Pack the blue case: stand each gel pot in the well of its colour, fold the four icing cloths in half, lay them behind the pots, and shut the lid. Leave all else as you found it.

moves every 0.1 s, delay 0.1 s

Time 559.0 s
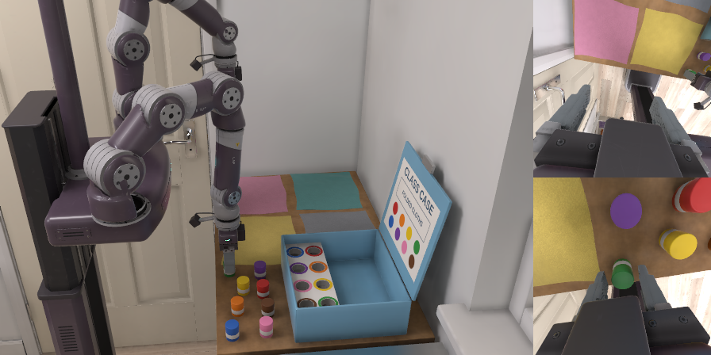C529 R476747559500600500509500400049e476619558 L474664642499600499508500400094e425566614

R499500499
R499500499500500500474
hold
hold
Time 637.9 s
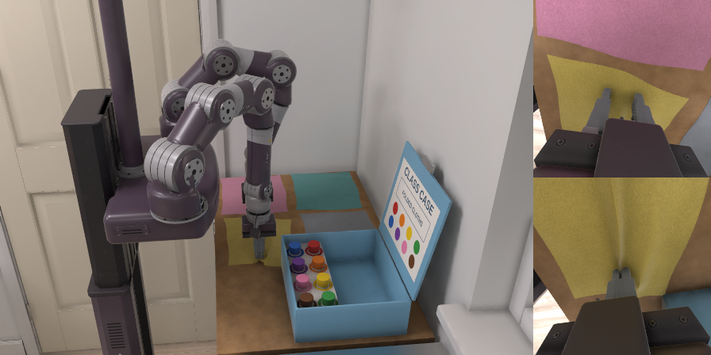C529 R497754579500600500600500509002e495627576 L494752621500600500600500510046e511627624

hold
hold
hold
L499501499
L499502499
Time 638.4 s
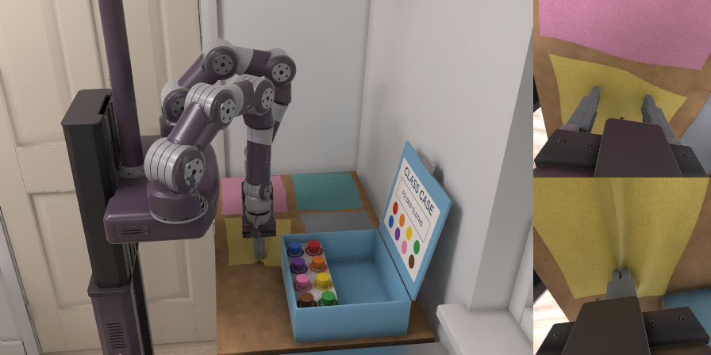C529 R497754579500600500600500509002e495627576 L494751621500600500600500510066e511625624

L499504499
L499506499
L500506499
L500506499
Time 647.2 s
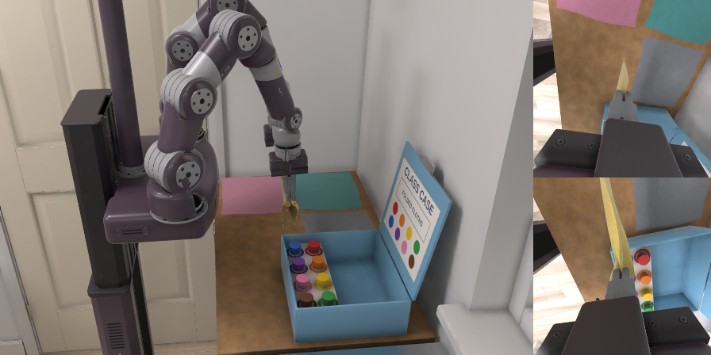C529 R520697567506600501599494509002e488581543 L516697608506600502599494509002e481578609

R534498473500500495500 L534498473499500495500
R533498472499500495500 L533498472500500495500
R532499470499500495500 L532498471500500495500
R531499469500500495500 L531498470500500495500
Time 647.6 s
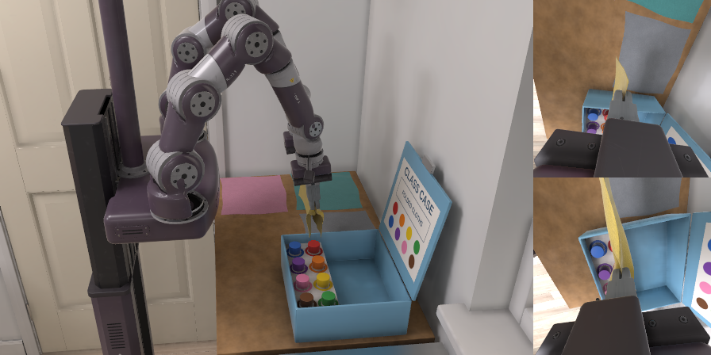C529 R536697555512599502599488509002e494582537 L532697597512599502599488509002e487581603

R529500468500500494500 L530499468500500494500
R528499467500500494500 L529499466500500493500
R526499465500501494500 L527499465500500493500
R526500465500501493500 L526500465500500494500
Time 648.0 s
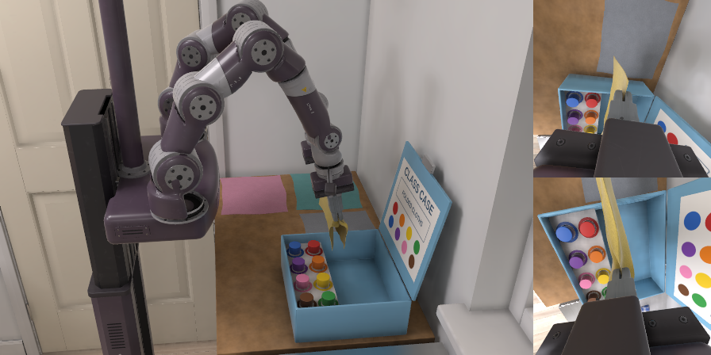C529 R549697542519598503598481509002e499583529 L545697584519598503598481509002e492586595

R526500465500500493500 L525500465500500494500
R525500464499500494500 L525500465499500494500
R525500464500500494500 L525500465499501493500
R524502466500500494500 L525502467500501493500
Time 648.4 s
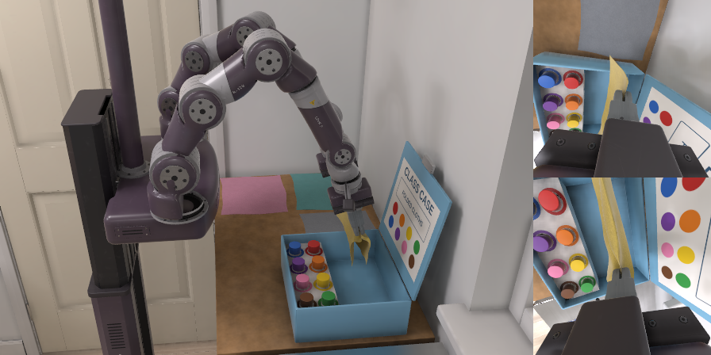C529 R561698527527596503596473509002e504585521 L557698569527596503596473509002e496592587

R521512473500500494500 L523511473500500494500
R519523482500500494500 L519523482500500494500
R515532492500500495500 L515532492500500495500
R511536499500500496500 L511536499500500496500
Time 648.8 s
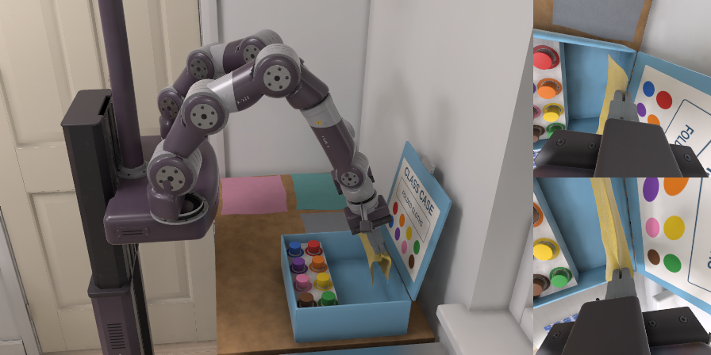C529 R571703515535594504593465509002e510592514 L567703557534594504593465509002e501602579

R508534502500500496500 L508535502499500496500
R506530502500500496500 L506531503500500496500
R504526502500500497500 L505526503500500496500
R504522502500500497500 L505523502
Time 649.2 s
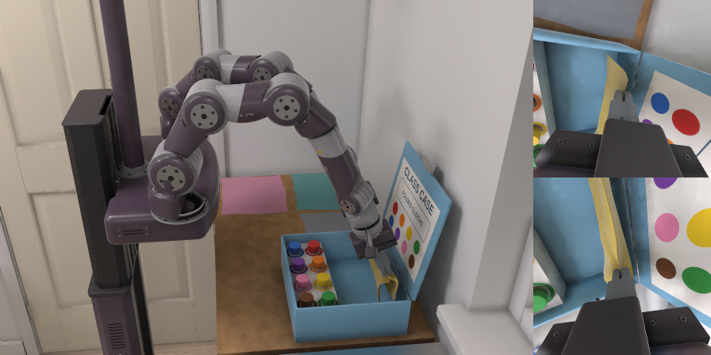C529 R575718514539592504592461509002e513607513 L571718556539592504592461509002e506614577

R503518502 L504519502500500498500
R503514502500500498500 L503514502500500498500
R502510502 L502509502
R500506502 L501506501
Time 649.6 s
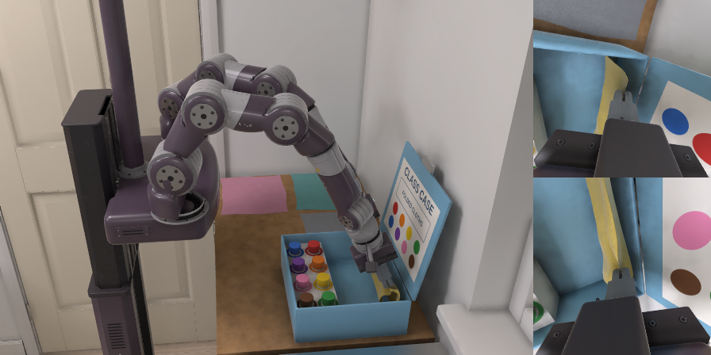C529 R577727515541591504591459509002e513617514 L573727557541591504591458509002e508622576

hold
hold
hold
hold
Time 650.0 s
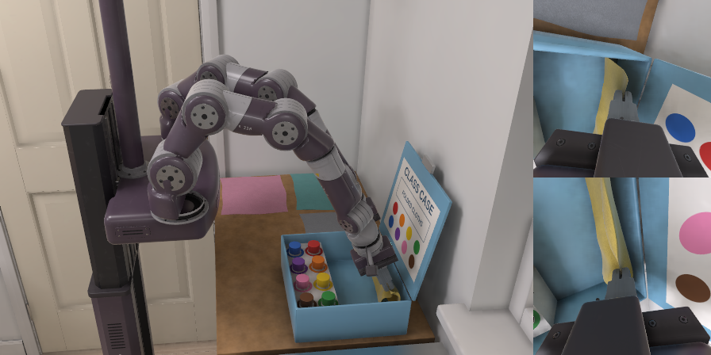C529 R577729515542591504590458509002e513619514 L574729557542591504590458509002e508624576

L498499502
R499499502 L498499503
hold
L499499502
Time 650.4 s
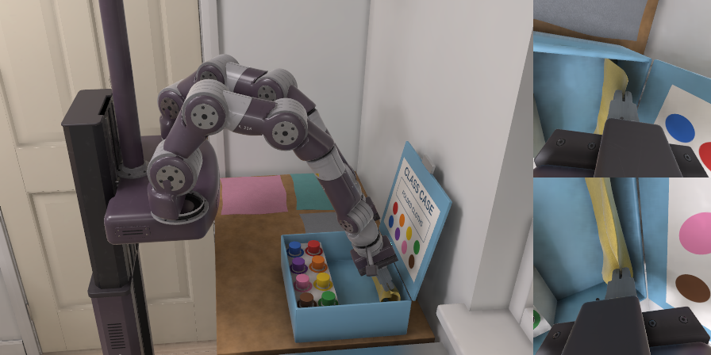C529 R577729515542591504590458509002e513619514 L573729557542591504590458509002e508624576

hold
hold
hold
R498501501 L498502501
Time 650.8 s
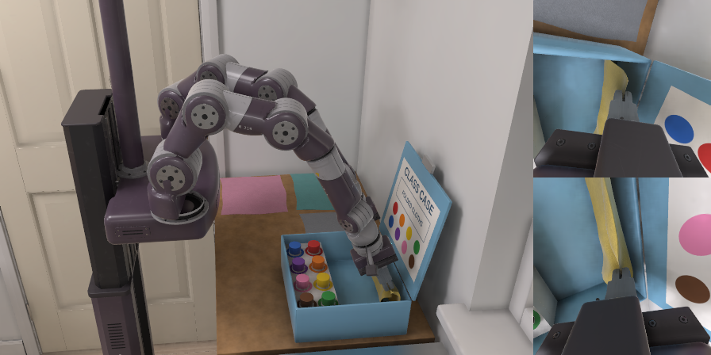C529 R577729515542591504590458509002e513619514 L574729557542591504590458509002e508624576

R497505501500500501500 L497505501500500501500
R495508501500500503500 L495508500499500503500
R494510501499500504500 L494510500499500504500
R492511500499500506500 L491511501499500506500
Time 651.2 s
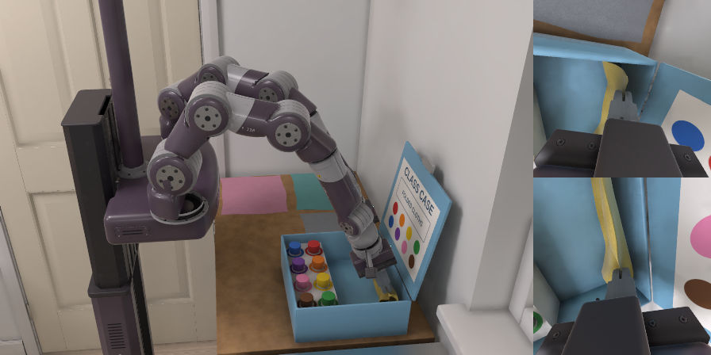C529 R576731515539592504592461509002e514620514 L572732557539592504592461509002e509625576

R489510500499500508500 L488510501499500508500
R486509500499500508500 L486510500499501508500
R485509500499500508500 L485510499499501508500
R486508499500500508500 L485509500499500508500
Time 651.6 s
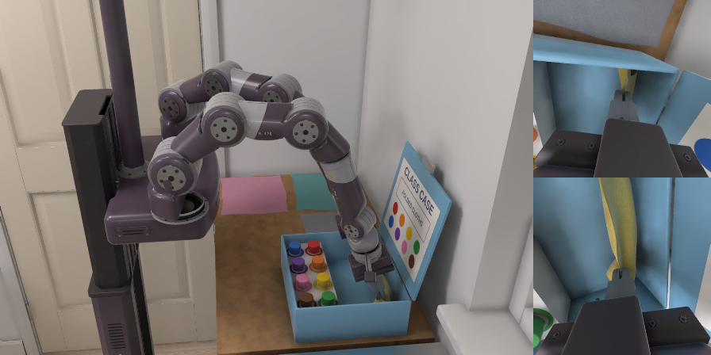C529 R572736515529596503595471509002e523619514 L568737557529596503595471509002e511627576

R485509499500500508500 L486509500499500508500
R485509499499500507500 L486510500499500508500
R485510500499501508500 L486509499499500508500
R486510499499501508500 L486509499499500509500
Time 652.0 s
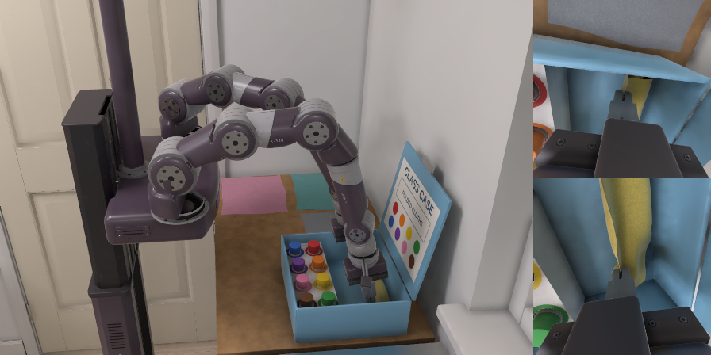C529 R566741514517599502598483509002e528619514 L562741556517599502598483509002e512629576

R486510499499500508500 L486510500499500509500
R487509499499500508500 L487510501499500508500
R489507500499500508500 L489508500499500507500
R491505500499500506500 L491506500499500505500
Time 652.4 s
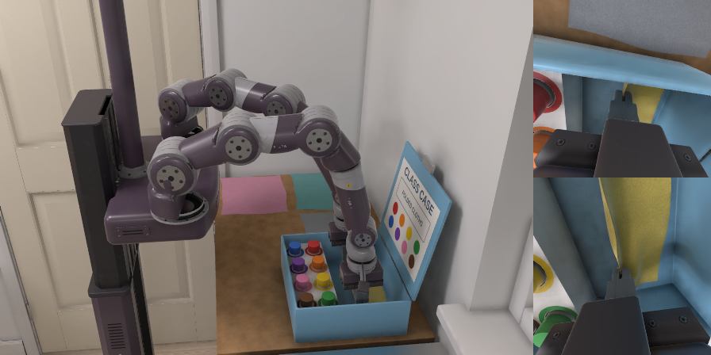C529 R561745514505600501599495509002e529623514 L557745556505600501599495509002e514634576

R494503500499500503500 L493504500500500504500
R495501501
R497500501500500501500
R499499501 L498499501
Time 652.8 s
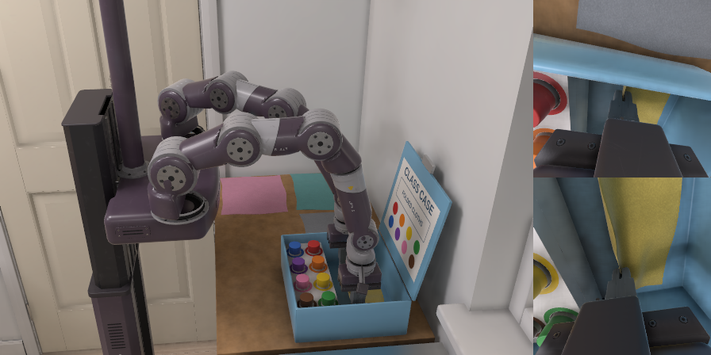C529 R559747514501600500600499509002e530625514 L555747556500600501600500509002e514636576

hold
hold
R497499501500500499512 L497499501500500500512
R495499501500500500520 L495499501500500500520
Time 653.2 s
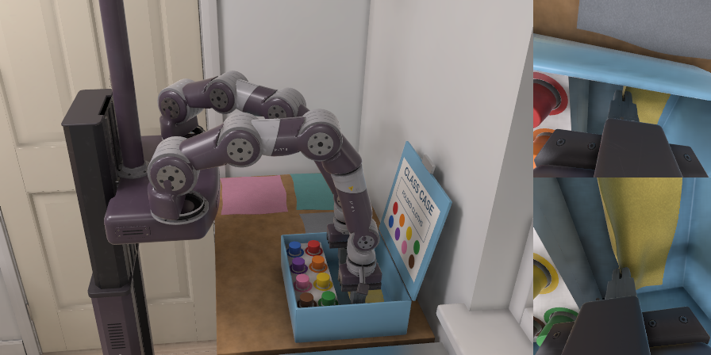C529 R559747514500600500600500509002e530625514 L555747556500600501600500509002e514636576

R493498500 L493499501
R492497500 L492498500
R493496500 L493496500
R494494500 L494493501
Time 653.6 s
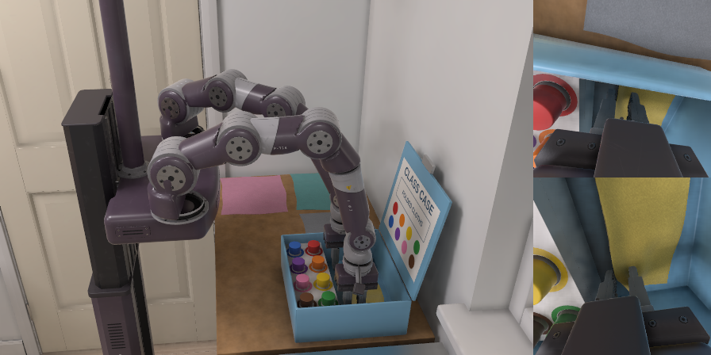C529 R556746513500600500600500509022e530624514 L552747555500600501600500509022e513634575

R496489501 L496489501
R497485501 L497485501
R498480501 L498480500
R499475501500500500503 L498475501500500500503
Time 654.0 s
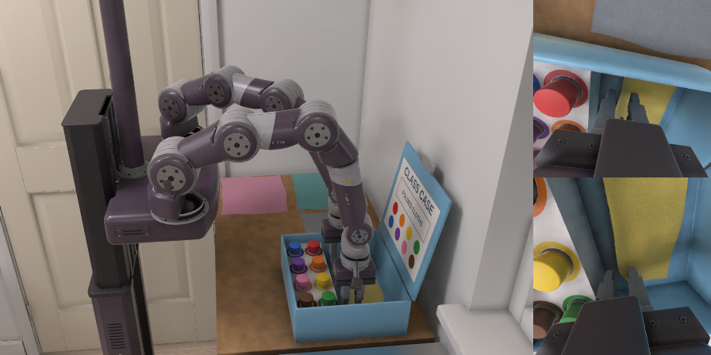C529 R555742513500600500600500509022e528620514 L551742555500600501600500509022e512630575

R500470501 L500470501
R501467501500500500511 L501467501500500500510
R501467501 L502467501
R501470501500500500515 L502470502500500501515
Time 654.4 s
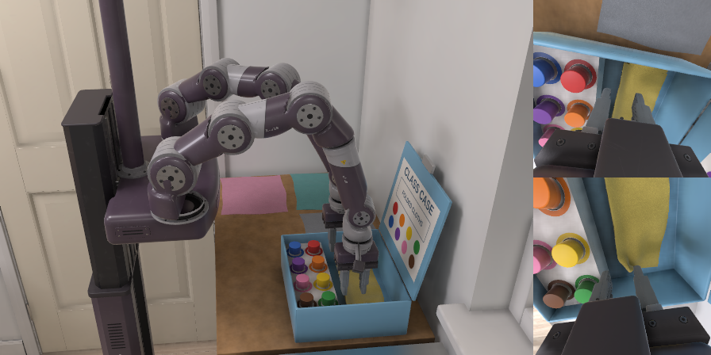C529 R556729513500600500600500509035e525610514 L552729555501600500600499509035e510620576

R502476501 L501476502
R502483501 L501483501
R501491501 L501490500
hold
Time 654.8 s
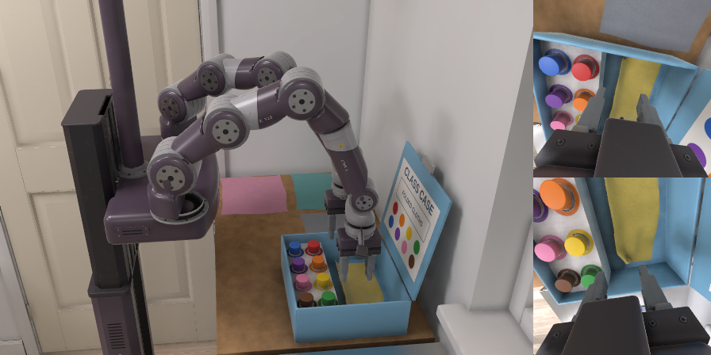C529 R557720513501600500600499509050e521602514 L553720555500600500600500509050e508613578

R499498500
hold
R498499502 L498499503
R499499509 L499499509
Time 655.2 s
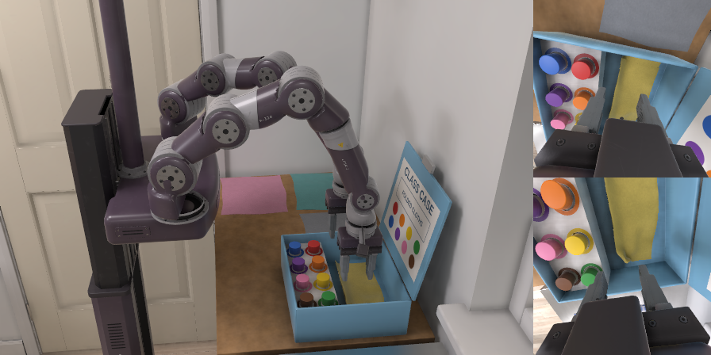C529 R557719513500600500600500509050e520602514 L553720555500600500600500509050e508613578

R500498517500500500503 L500498516500500500504
R501498527 L500498527
R501497536499500500503 L501497537500500499505
R501497543 L500497544
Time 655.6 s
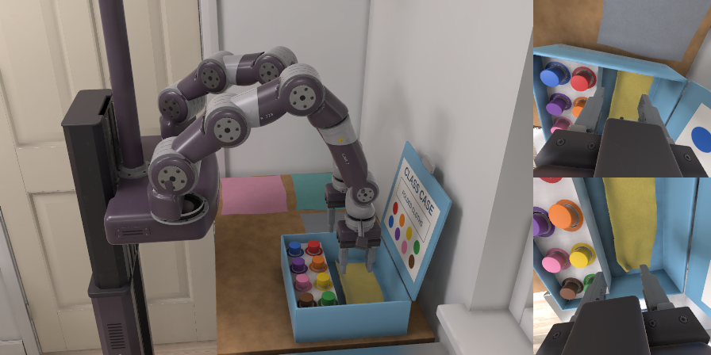C529 R557719522500600500600500509056e520602518 L553719564500600500600500509057e509611582

R501496547500499500503 L500497548500500500503
R501497549 L501497549
R502497549501500500503 L501497549
R503498548 L502497549
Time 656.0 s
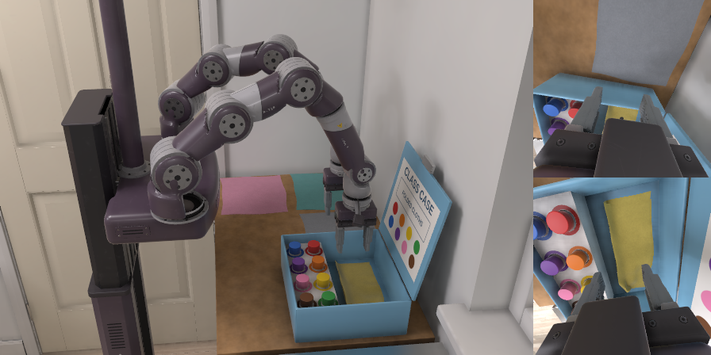C529 R558718542500600499600500510062e519603531 L554718584500600500600500509060e510607593

R503498548 L502498549501500500505
R504498549 L502499549
R504499549501500499504 L502499549
R504499548 L502499548
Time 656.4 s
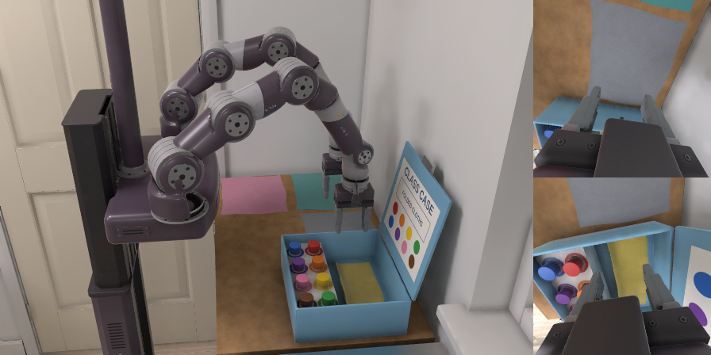C529 R559718563500600499600500509066e518606543 L555718605500600500600500509065e511605606

R505501547 L503501547501499500503
R504510542 L503510543
R503521535 L502521535
R502532520 L501532520
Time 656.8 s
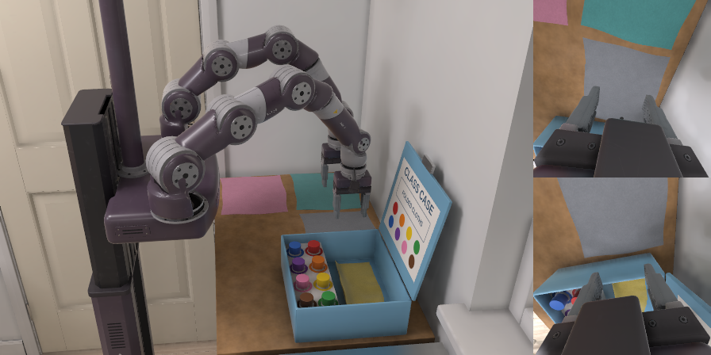C529 R561721582500600500600500509066e517614554 L556721624500600500600500510068e512608618

R501539506 L500538507
R500539499 L500538500
R499536498 L500535498
R499532498 L499532498
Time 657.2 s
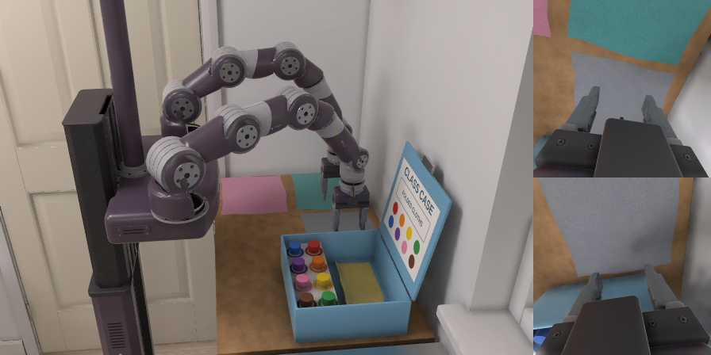C529 R561737586500600500600500509066e519628558 L557737628500600500600500510068e517620622

R499529499 L499529499
R500524499 L499524499
R499520499 L500520499
R499516499 L500516498
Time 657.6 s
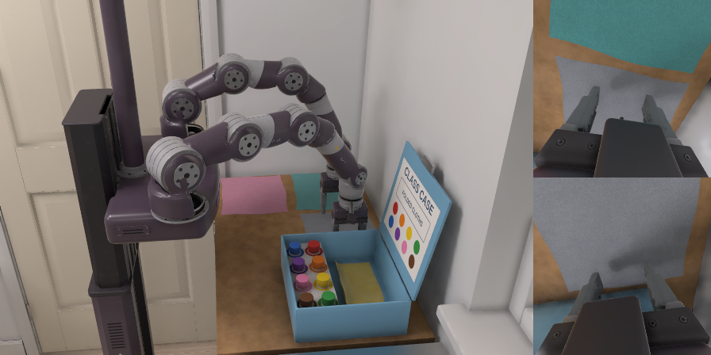C529 R562749586500600500600500509066e521640559 L557749628500600500600500510068e519631622

R499513499 L499513499
R499509499 L499508499
R499505499 L499505499
R499502499
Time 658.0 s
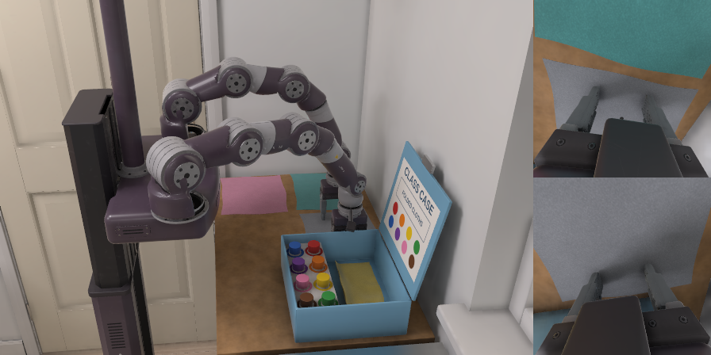C529 R561754586500600500600500509066e521646559 L557754628500600500600500510068e520637622

hold
hold
L499501500
R499502499500500500494 L499502499500500500494
hold
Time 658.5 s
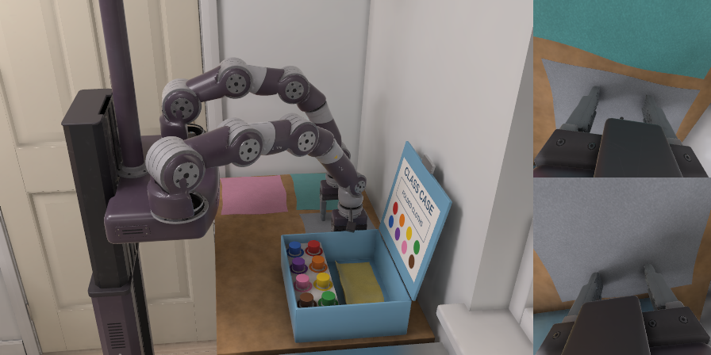C529 R561754586500600500600500509066e521646559 L557755628500600500600500510068e520637622

hold
L500502500
R500502499500500500492 L500502500500500499490
L500502500500500499490
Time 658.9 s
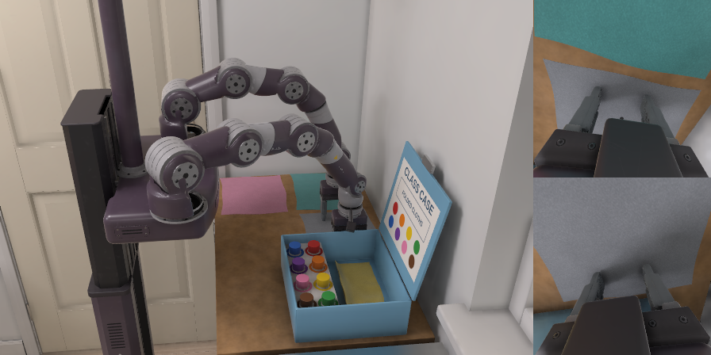C529 R561754586500600500600500510061e521647559 L556755628500600500600500510063e520638622

hold
R499502499500500499494 L501502500500500500495
hold
hold
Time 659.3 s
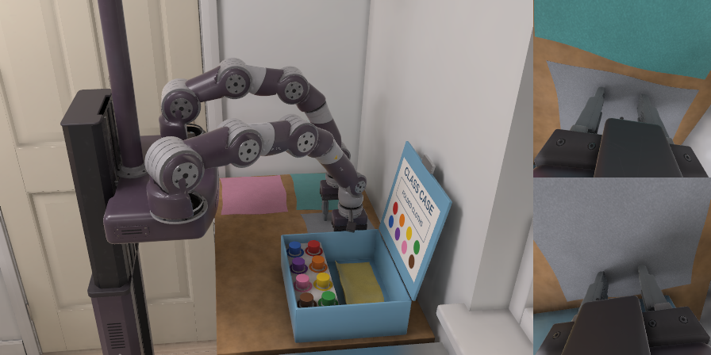C529 R561754586500600500600500509048e521647559 L557755628499600500600501510049e520638622

hold
hold
R500502499500500500493 L499502499500500499493
hold
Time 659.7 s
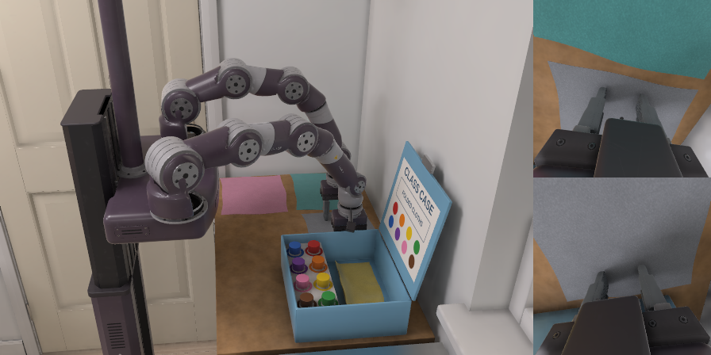C529 R561754586500600500600500510042e521647559 L557755628500600500600500510042e520638622

hold
hold
R500501499500500499494 L500502500500500500494
hold
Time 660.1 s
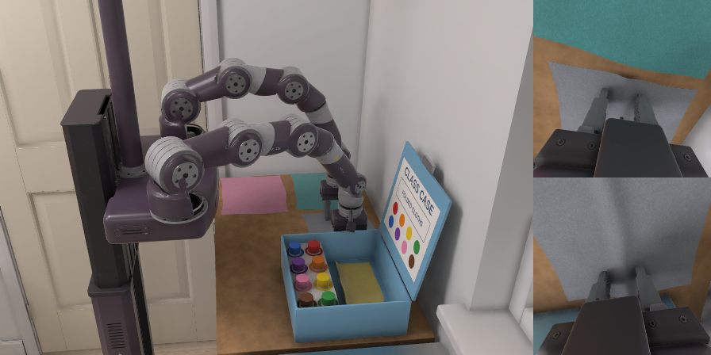C529 R561754586500600500600500509036e521647559 L556755628500600500600500510037e520638622

hold
R499501499500500500493 L500502499500500499493
hold
R500501499
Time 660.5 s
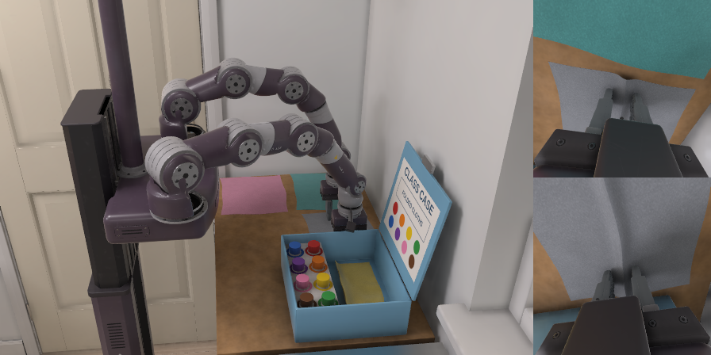C529 R561754586500600500600500509029e521647559 L557755628500600500600500510030e520638622

R500501499500500500493 L499502499500500500493
hold
hold
R499501499500500499494 L499502500500500500493
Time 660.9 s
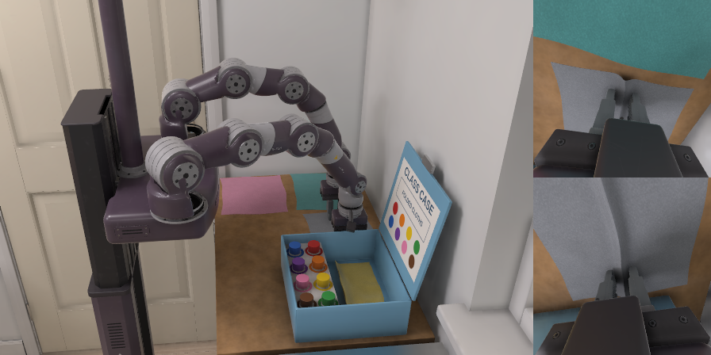C529 R561754586500600500600500509023e521647559 L557755628500600500600500510024e520638622

hold
hold
hold
R499501498500500500493 L498502499500500500493
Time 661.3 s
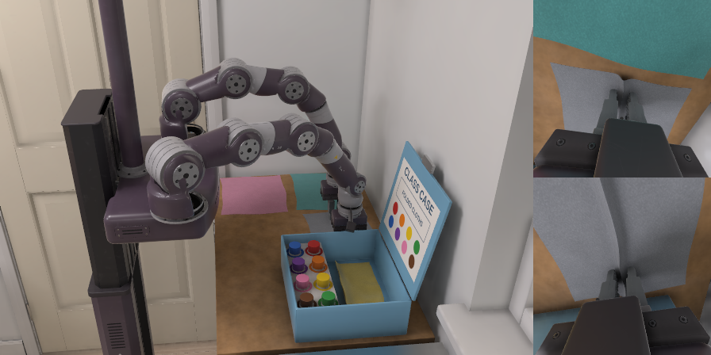C529 R561754586500600500600500509017e521646559 L557755628500600500600500510017e520638622

hold
R500501499
hold
R500501499500500500495 L498502499500501500495
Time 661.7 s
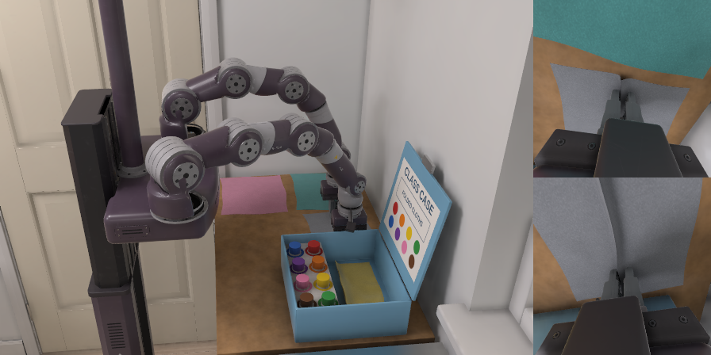C529 R561754586500600500600500509011e521646559 L557755628500600500600500510011e520638622

R500501499500500500495 L498502499500501500495
R499501499500500500495
hold
hold
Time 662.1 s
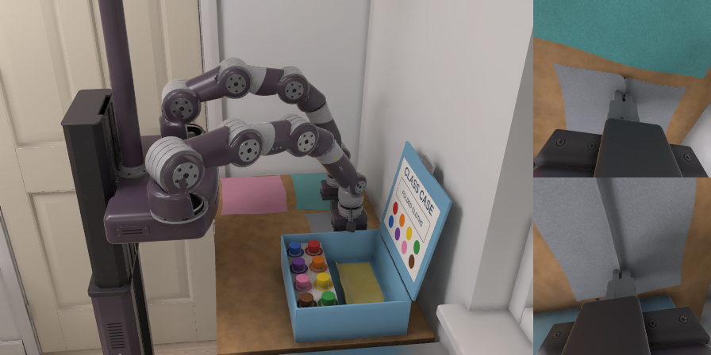C529 R561754586500600500600500509002e521647559 L557755628500600500600500509003e520637622

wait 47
R499497499 L498498500
R499493499 L498493500
R499486499 L499486499500499500495
R498480499 L498480499
R497474499 L498474499
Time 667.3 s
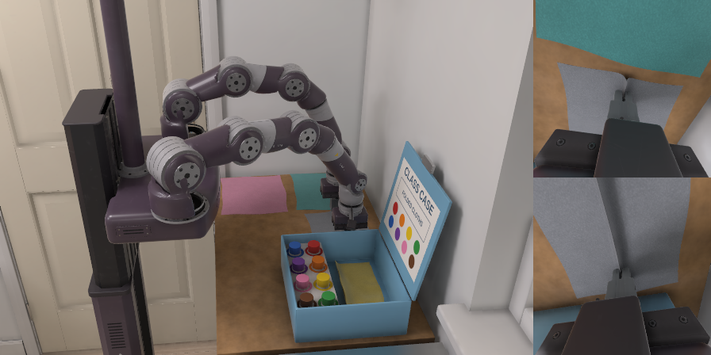C529 R562752586500600500600500509002e521643559 L557752628500600500600500510002e520635622

R497470499 L497469500
R498466499 L497464500
R498462499499500500500 L498461500
R497460499 L498460499501500500500
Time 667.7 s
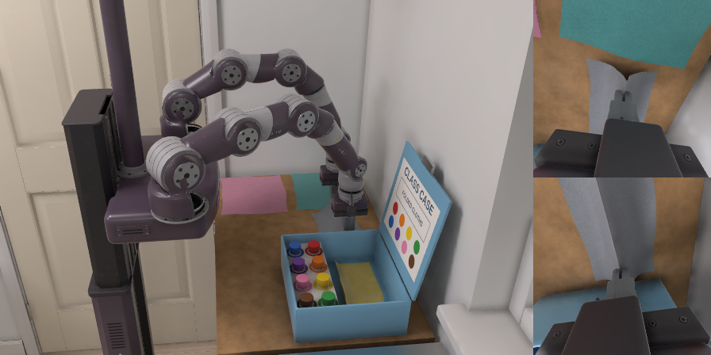C529 R561739586500600501600500509002e520632559 L556739628501600500600499510002e517623622

R497460499500500499500 L497459499501500499500
R498459499500500498500 L497459499500501498500
R498459499500500497500 L498459499500500498500
R498459499500500497500 L498459499500500497500
